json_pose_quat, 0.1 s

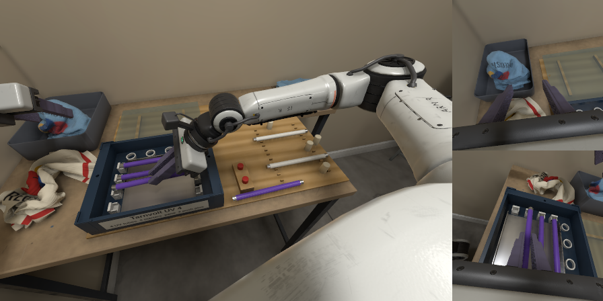R 465 -1 886, 26 67 -70, 96 -25 12, 14. L 713 190 985, 68 -18 -71, -25 -97 0, 70. Base. Head -28 47. Camera 141 -37 1272, 60 -32 -73, -47 -88 0
{"right": {"position": [0.465, -0.001, 0.886], "rotation": [0.192, -0.713, -0.583, -0.338], "gripper": 0.014}, "left": {"position": [0.713, 0.190, 0.985], "rotation": [0.048, 0.917, -0.117, 0.379], "gripper": 0.070}, "base": [0.000, 0.000, 0.000], "head": [-0.487, 0.819]}

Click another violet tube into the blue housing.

{"right": {"position": [0.465, 0.000, 0.884], "rotation": [0.192, -0.713, -0.583, -0.339], "gripper": 0.000}, "head": [-0.486, 0.819]}
